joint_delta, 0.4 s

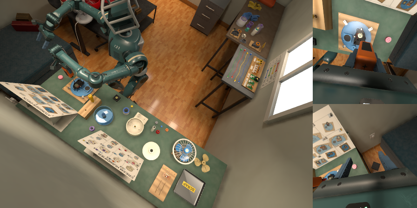R joints 92 64 -79 110 -113 66 42, 565 -274 282, 70 11 -70, 15 -99 -1, 78. L joints 98 8 -85 75 -84 97 95, 486 -18 235, 0 0 -100, 45 -89 0, 42. Torso joints 382. Base. Camera 426 801 1273, -35 -25 -91, -84 51 18

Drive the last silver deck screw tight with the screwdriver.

R500499500498501500499500 L494500496501498495499490 B500500500
